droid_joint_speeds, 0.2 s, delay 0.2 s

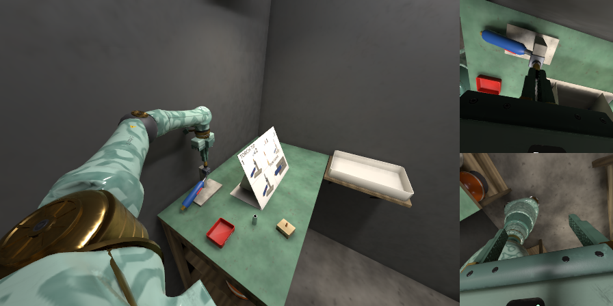R joints 144 63 -121 131 150 -106 96, 314 -266 1237, 0 0 -100, 0 -100 0, 110. L joints 104 68 -118 53 132 -93 116, 439 634 1076, 0 0 -100, 96 27 0, 6. Torso joints 445. Base. Head 48 31. Camera 94 67 1505, 57 63 -52, 74 -67 0

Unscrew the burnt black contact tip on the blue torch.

[0.00, 0.00, 0.00, 0.00, 0.00, 0.00, 0.00, 0.00, 0.03, -0.02, -0.07, -0.02, 0.04, 0.01, 1.21, 1.00, 0.000, 0.000, 0.000, 0.00, 0.00, 0.00]
